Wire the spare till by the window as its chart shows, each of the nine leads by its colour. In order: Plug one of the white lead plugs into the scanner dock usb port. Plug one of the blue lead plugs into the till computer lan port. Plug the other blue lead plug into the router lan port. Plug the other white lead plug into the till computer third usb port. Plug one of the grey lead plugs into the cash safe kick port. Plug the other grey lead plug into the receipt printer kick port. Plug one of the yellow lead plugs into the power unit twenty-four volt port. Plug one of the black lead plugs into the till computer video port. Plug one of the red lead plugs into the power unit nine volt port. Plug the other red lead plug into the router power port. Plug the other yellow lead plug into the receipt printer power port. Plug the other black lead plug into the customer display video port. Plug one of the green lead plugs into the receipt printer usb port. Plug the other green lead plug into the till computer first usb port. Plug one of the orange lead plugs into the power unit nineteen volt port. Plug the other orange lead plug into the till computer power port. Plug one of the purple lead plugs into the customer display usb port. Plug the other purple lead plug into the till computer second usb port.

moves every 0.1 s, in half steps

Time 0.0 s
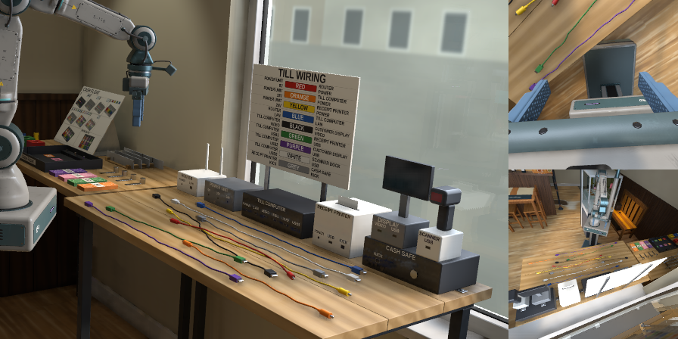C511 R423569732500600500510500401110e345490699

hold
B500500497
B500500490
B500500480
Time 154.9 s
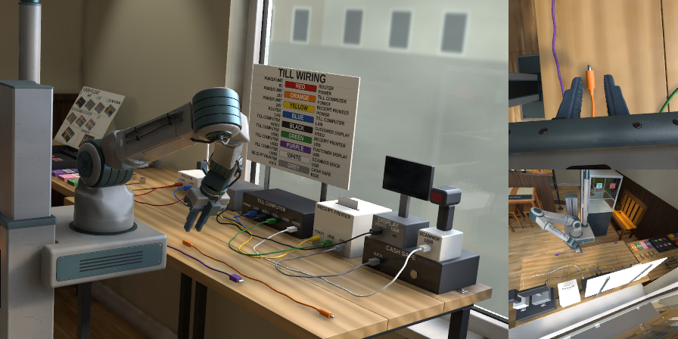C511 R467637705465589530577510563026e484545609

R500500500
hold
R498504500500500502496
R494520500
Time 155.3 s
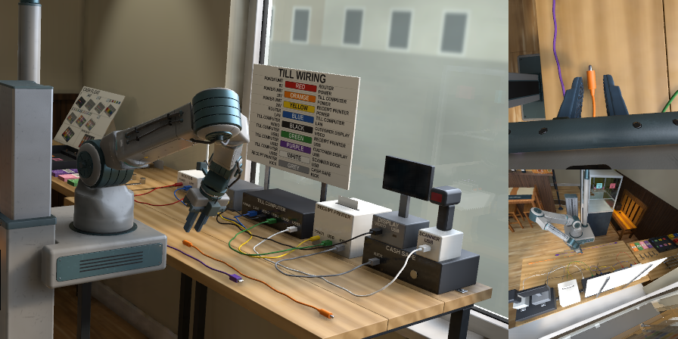C511 R467637705464589530577510563021e484545609

R490536499
R490538499
R492530498
R496522500
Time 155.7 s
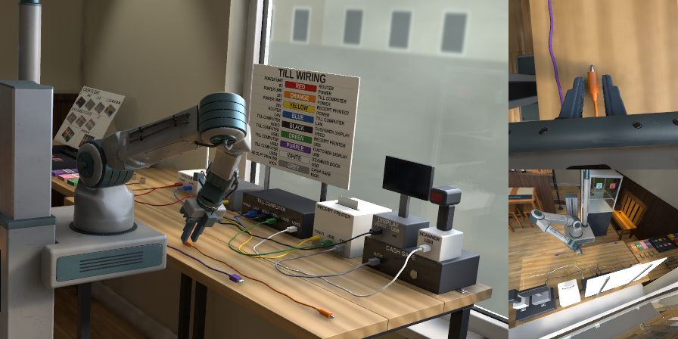C511 R465645704464588530577511563022e488547611

R498516500
R500512498
R500508498
R500502500500500500478
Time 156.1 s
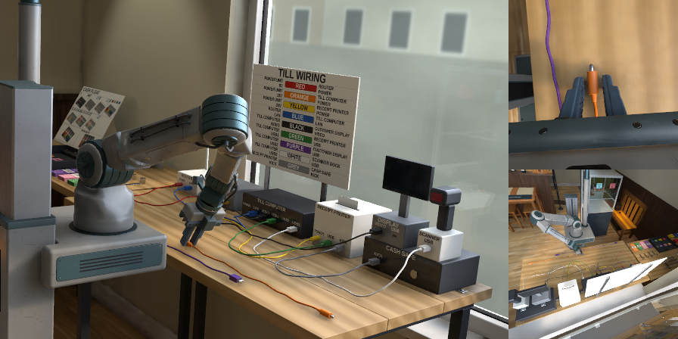C511 R465647704464588530577510563021e489548612

hold
hold
hold
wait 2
R498484506500506500500
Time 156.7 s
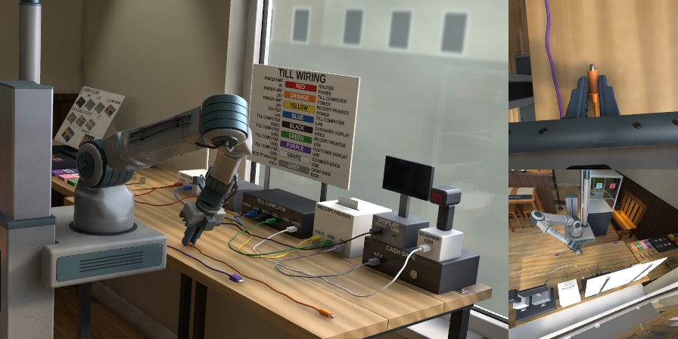C511 R465647704464588530577510563011e489548612

R499464518500514498500
R501448550500528498500
R503446582502540500500
R502464606502544500500e503414614
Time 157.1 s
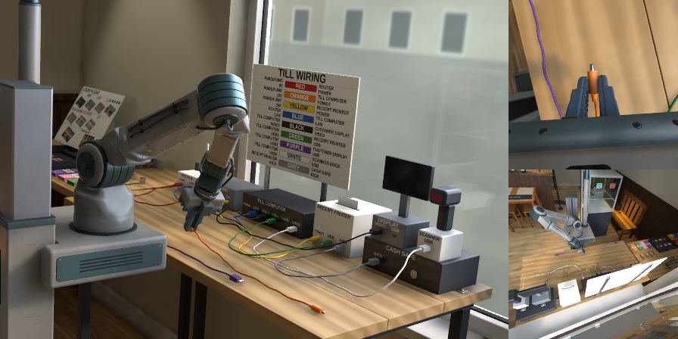C511 R466637714472589536588509546011e486536620

R499484614502544498500e495404657
R498496604500540498500e479410661
R499498586500534500500e459420651
R500498574500530500500e438426648
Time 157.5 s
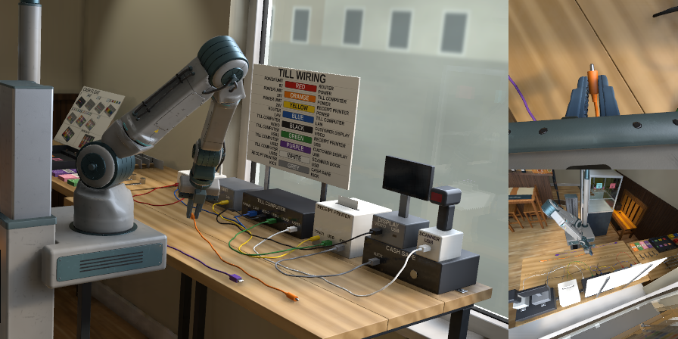C511 R465635737485589543598508518011e483517654

R500500570500528498500e422434645
R500500566500526498500e416448633
R502498562500524498500e418464613
R504496562500524496500e424478599
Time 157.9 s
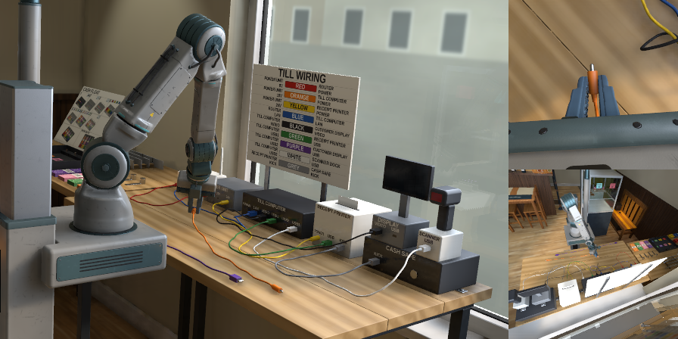C511 R466635751495589545600507498011e466507682

R502498568498528496500
R502498574498530496500
R502498576500530496500
R503498582500532496500
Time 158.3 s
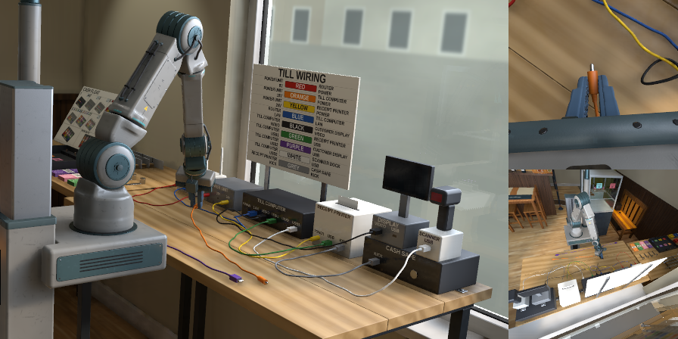C511 R466634767507589545597504477011e451505700

R501498588498534496500
R500500598498538496500
R500500606498544496500
R502500612498546496500
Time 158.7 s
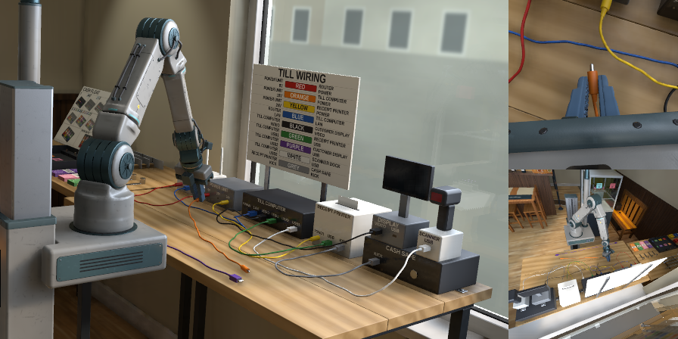C511 R466634788521589540586503450011e434510718

R503502614498546496500
R508512598498540496500
R514524573498530496500
R519530545500520498500
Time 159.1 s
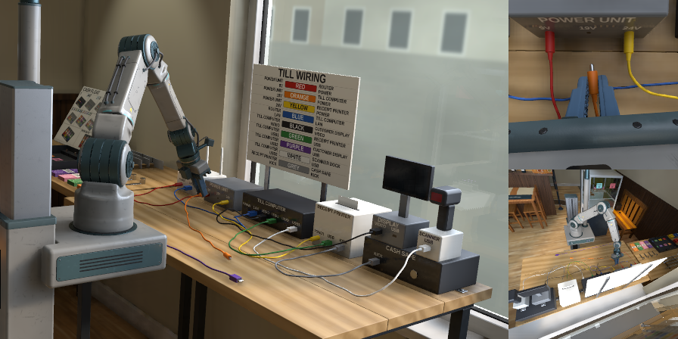C511 R468636810533589531568500427011e422523734

R519532523500514500500
R515522509
R508510502
hold
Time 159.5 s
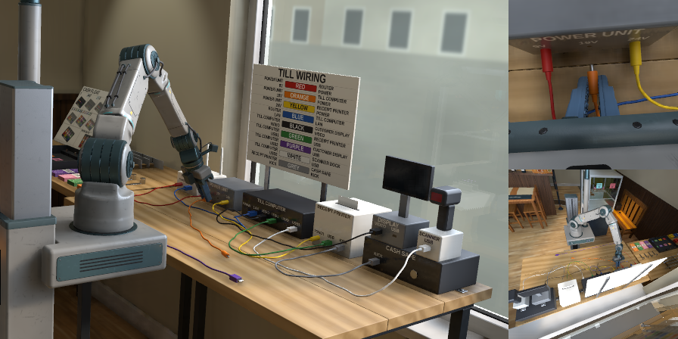C511 R471640813535589529564500423011e422529738

hold
R500500500
R506500506502500498500
R513498511504500496500
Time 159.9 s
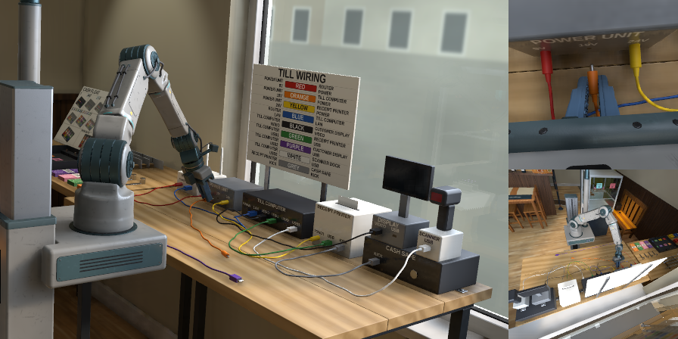C511 R471640814536589530564500423011e422529739

R513498513502500496500
R513498511
R510500507
R508502506
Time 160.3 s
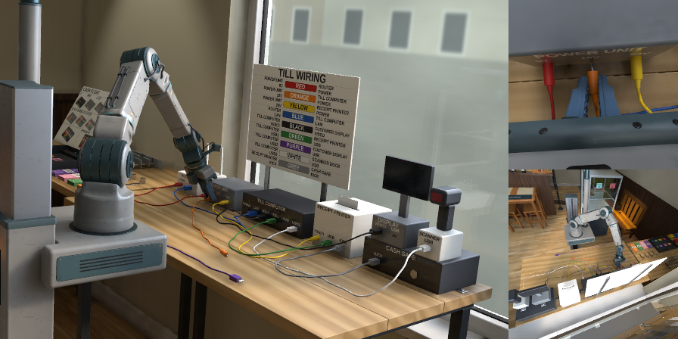C511 R474640816537588530564500423011e422531740

R506502506
R508502506
R510500505
R512500507
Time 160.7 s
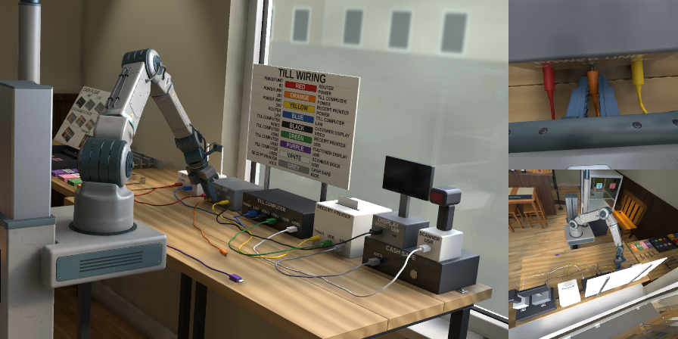C511 R475640817537588530564500423011e424532740

R517500513
R519500515
R517500515
R515500511
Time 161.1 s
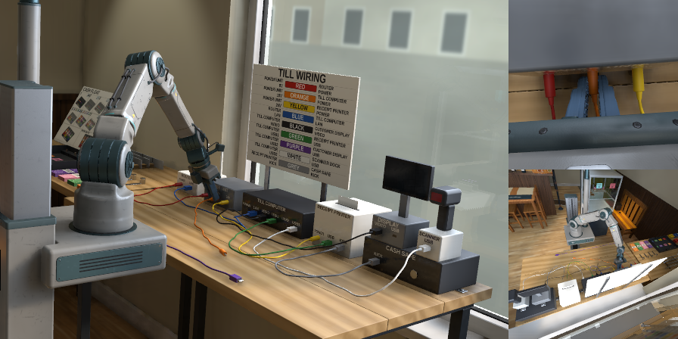C511 R476640818536589529564499423011e426533741

R512500507504500498500
hold
hold
R508500504
R504500502
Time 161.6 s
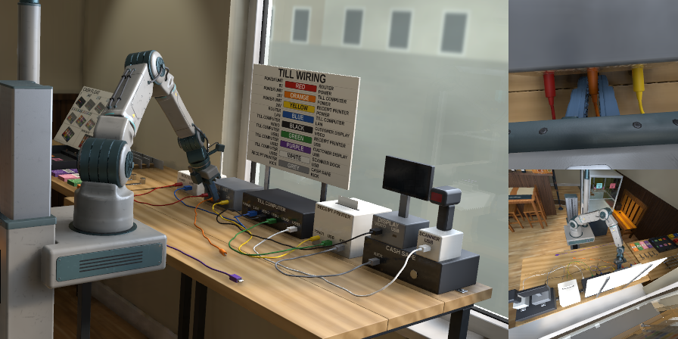C511 R476640818536588530564500423011e426533741

R500500498
R496500496
R496500494
R498500494
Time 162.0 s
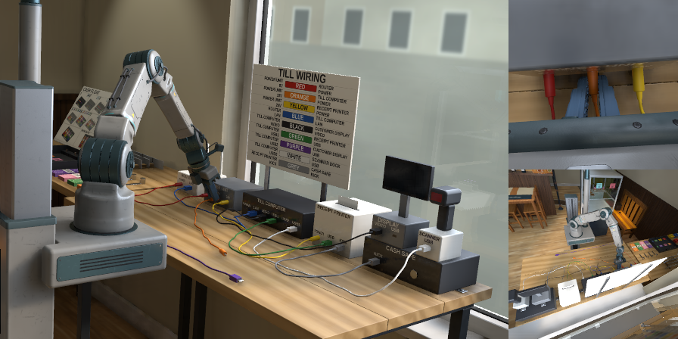C511 R476640818537588531564500423011e424532741

hold
R498500494
R496500494498500500513
hold
R498498498
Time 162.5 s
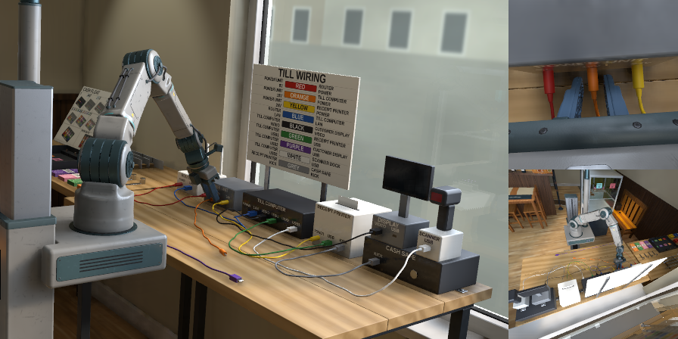C511 R476640818537588531564500423024e424532741

hold
R502496498500502500500
R498482494
R493468482500506500500
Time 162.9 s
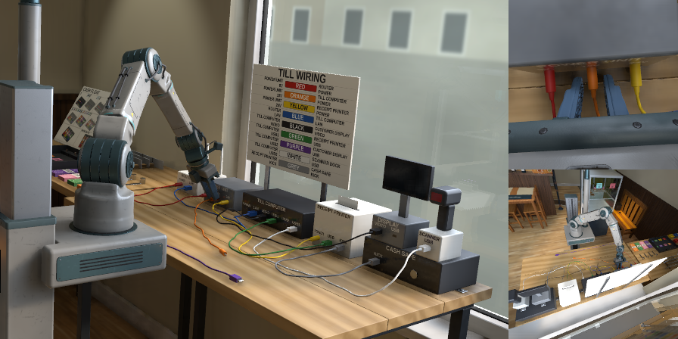C511 R475638817537588530563500422024e423531740

R501464440500522500500
R508468395500542500503
R515476373500552500500
R518484367498556502500
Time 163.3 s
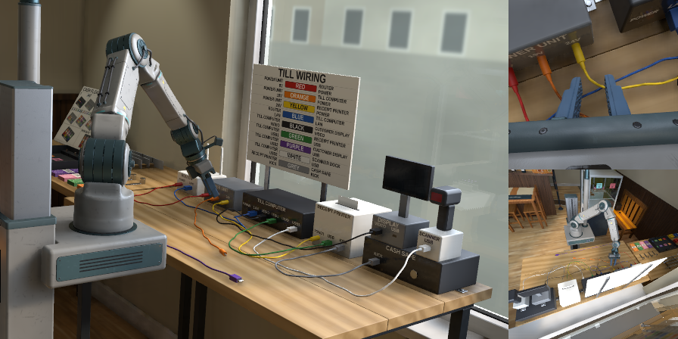C511 R477632795544588518536501407027e414522733

R520490367498558502500e468472474
R521490371498558500500e473478476
R517492373498558500500
R515496375500558500500
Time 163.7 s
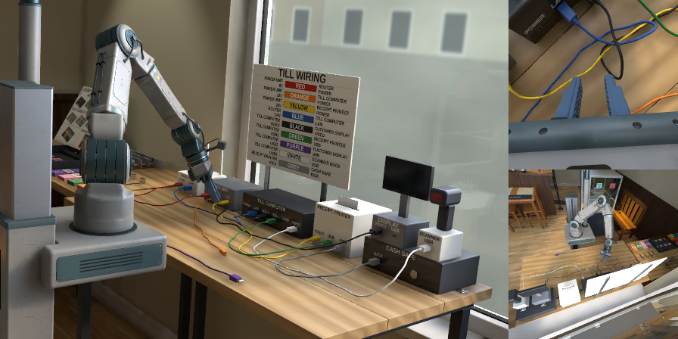C511 R481630767546589498494500400027e408517728

R515498375500558500500
R515500375498558500500
R515504375498556500500
R513506377500556500500
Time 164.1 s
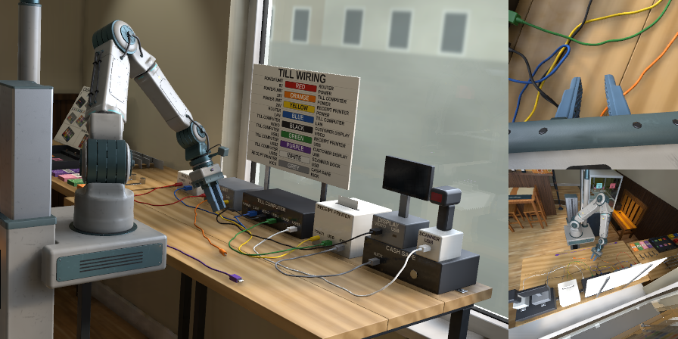C511 R484631740541589479453500411027e407515725

R513506377500558500500
R511506377500556500500
R511508377498554500500
R511510377500552500500
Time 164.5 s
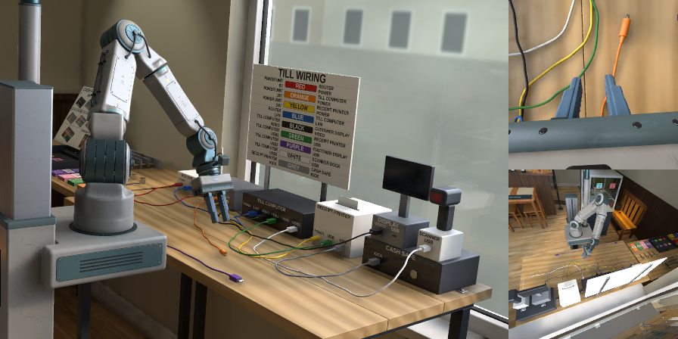C511 R487633713528589464421500438027e412514725

R510516395500540500500
R507518417500526502500
R505516442498516500500
R504512460500512500500
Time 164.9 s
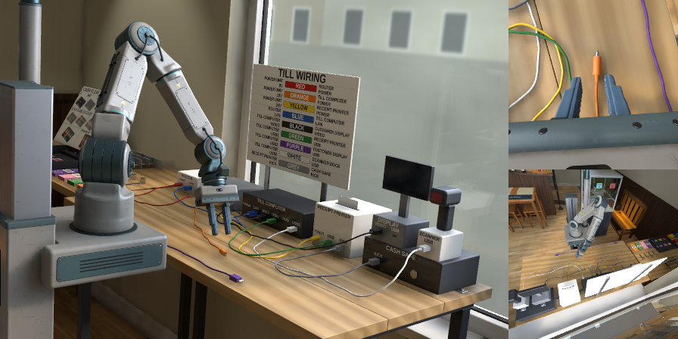C511 R488636697521589460411500454027e422515726

R501506478500506500500
R502500492
hold
hold
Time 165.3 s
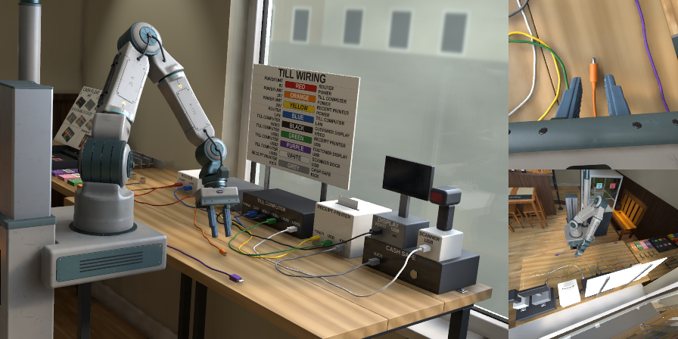C511 R488637695520589459410500456027e423515726

R504512494500502500494
R505522488500506500500
R507530486500506500500
R505532486500506500500
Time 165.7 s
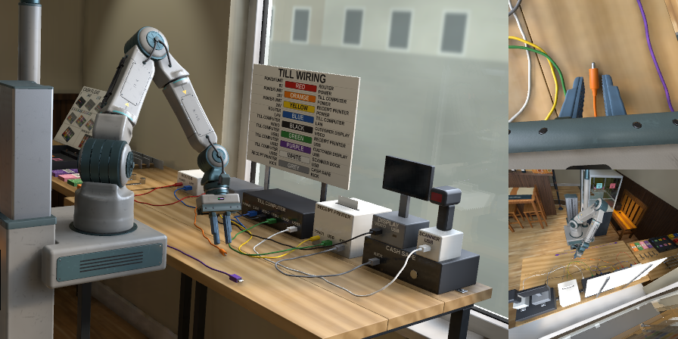C511 R490642693519589458409500459021e428518728

R503528490
R502520496
R500514500
R500510500
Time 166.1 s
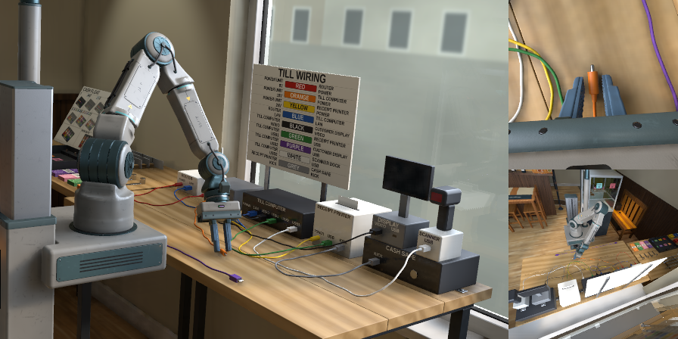C511 R490646692518589458408500460021e432521731

R500508500
R500506500
hold
R500502500500500500478
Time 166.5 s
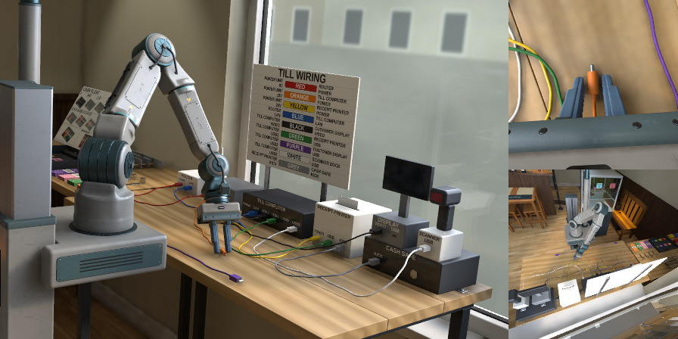C511 R490647692518589458408500460021e433522731

hold
hold
hold
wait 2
R502482508500494500500
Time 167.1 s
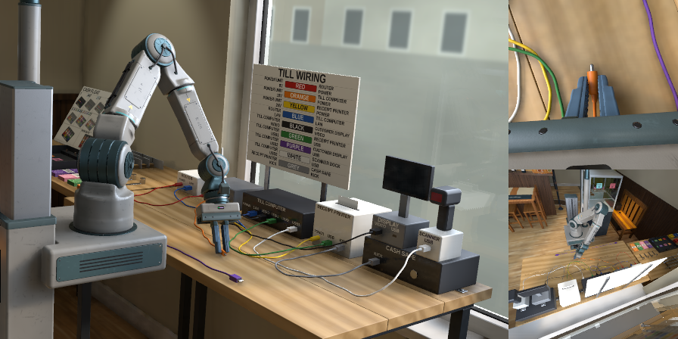C511 R490647692518589458408500460011e432522731

R503462520500484500500
R502446542500466500500
R506444566500452500500
R507462584500448500500
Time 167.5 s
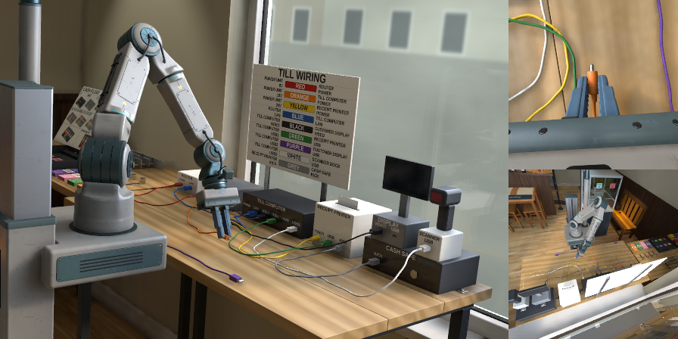C511 R491637701527589464420500440011e422515725

R507482592500446500500
R506490596500446500500
R504492598500446500500
R502492596500446500500
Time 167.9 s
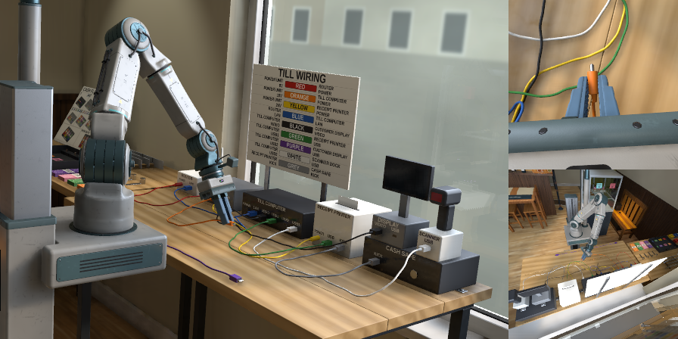C511 R492633721539589477450500413011e415513723

R504492598500444500500
R504492598500444500500
R502492598500446500500
R500492596502446500500
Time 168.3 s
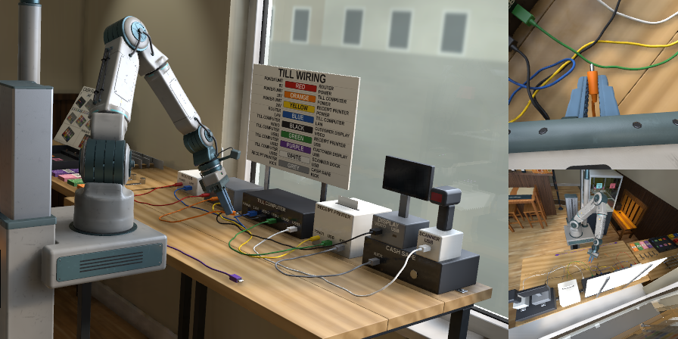C511 R492631742546589495490499401011e415512722

R500492596502446500500
R500496596502446502500
R498502598500446502500
R500510598500446500500
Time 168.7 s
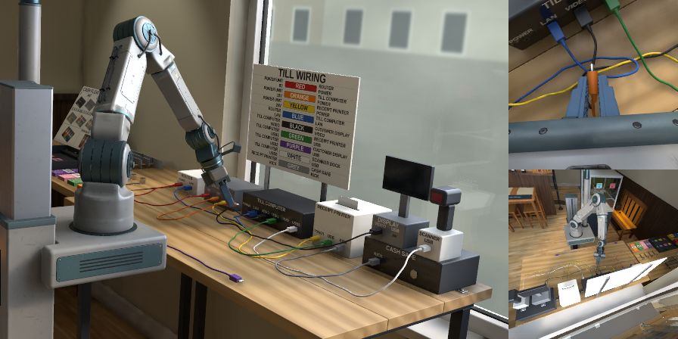C511 R492630763544589513530500405011e423511721

R499520592502448500500
R506532574502456502500
R515542553500468502500
R518540533502480500500
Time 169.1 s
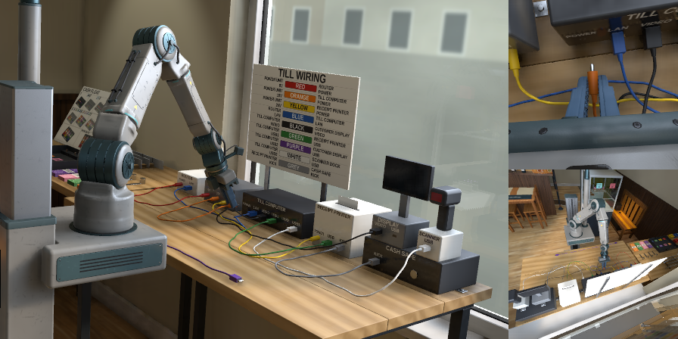C511 R493637780537589527559499419011e435516724

R515532519502488500500
R508518508
hold
hold
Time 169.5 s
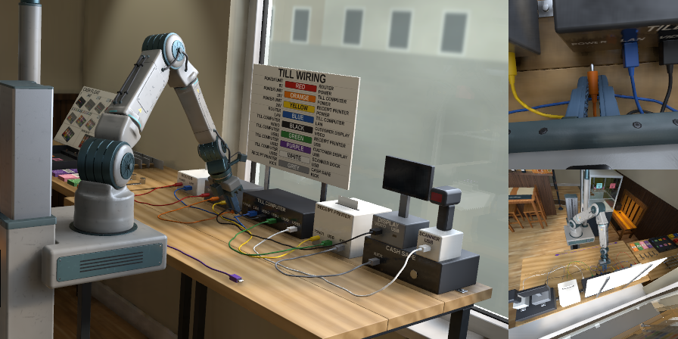C511 R496641783536589530564500423011e440519726

hold
R508498506502500498500
R517496513504500496500
R517496513
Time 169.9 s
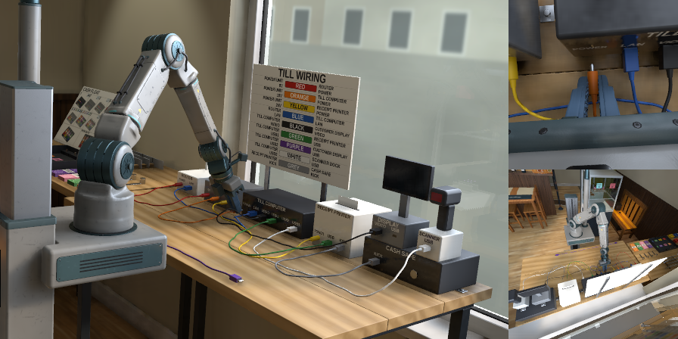C511 R497641784537588531564500423011e440520727

R513498509502500498500
R510500505
R508502506
R506502506
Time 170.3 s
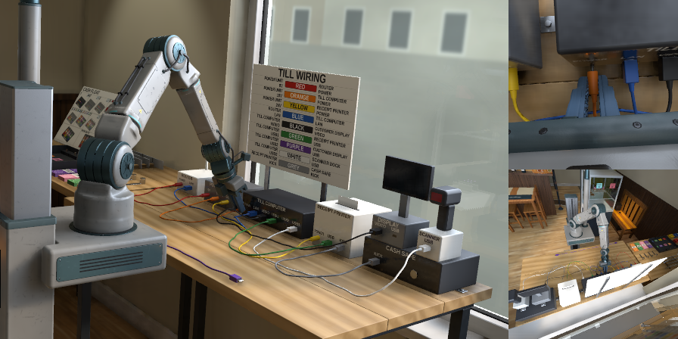C511 R500641786538587531564500423011e441521728

R508502506
R510502507
R513502509
R519502513
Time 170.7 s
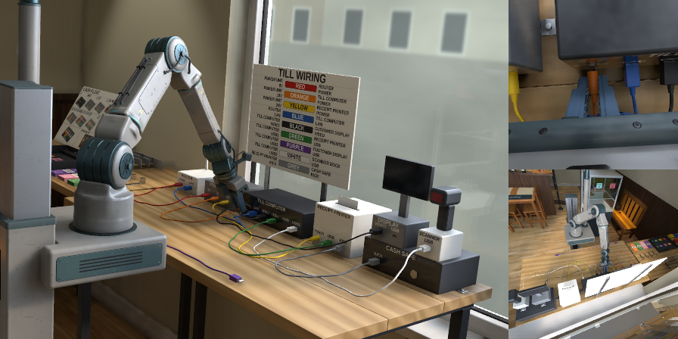C511 R500641787538587531564500423011e442522728

R523502517
R521502517
hold
hold
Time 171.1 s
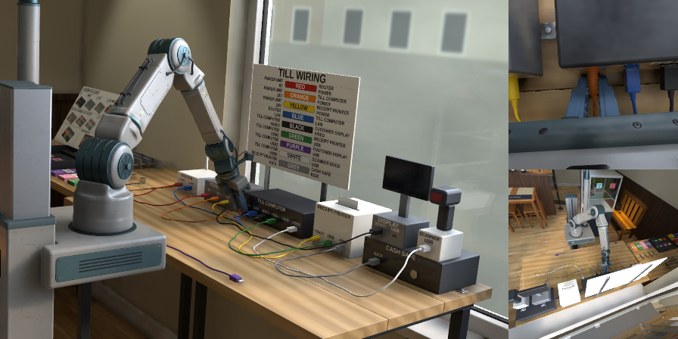C511 R501641788537588530564500423011e444522728

R510500507
R506500504
R502500500
R498500496
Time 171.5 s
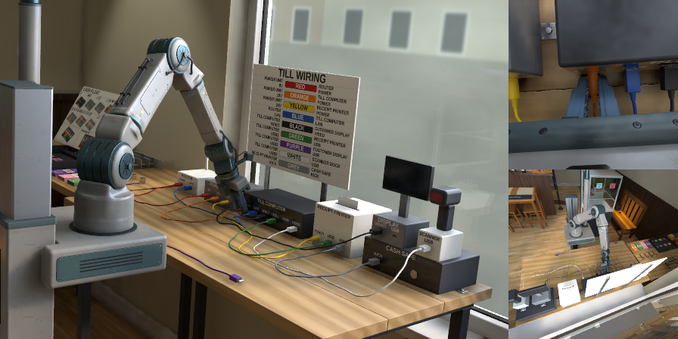C511 R501641788537587531564500423011e443522728

R498500496
R498500496
hold
hold
R498500494498500500513
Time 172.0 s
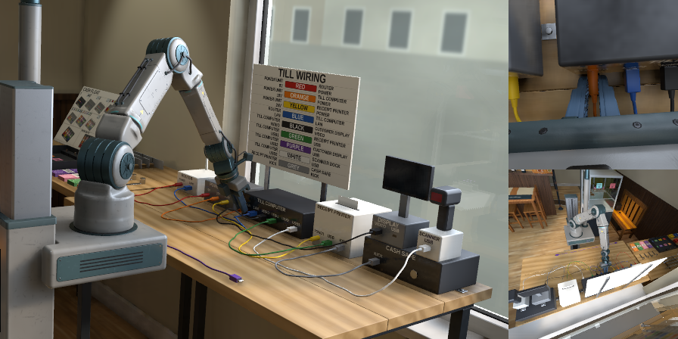C511 R501641788538587532564500423011e443522728

hold
hold
hold
R498492498500502500500
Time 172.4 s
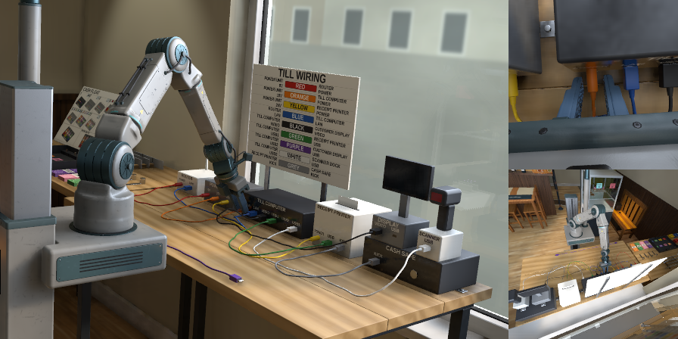C511 R501641787538587531564500423024e442522728

R494474492
R494464464500510500500
R497466416498526498500
R501474384496538498509
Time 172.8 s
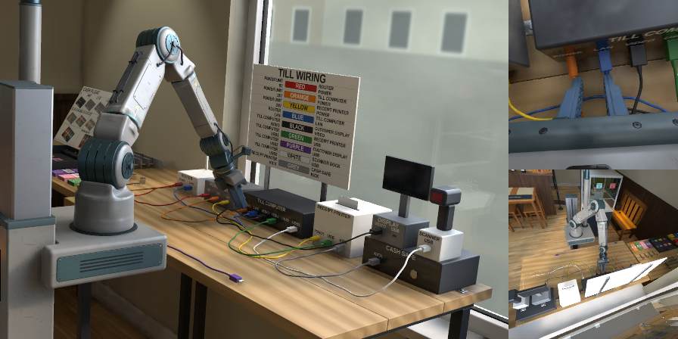C511 R500634775542587525553499415027e436516724

R503482374496544498500
R506488369494546500500
R506490367494548500500
R506494365494548498500
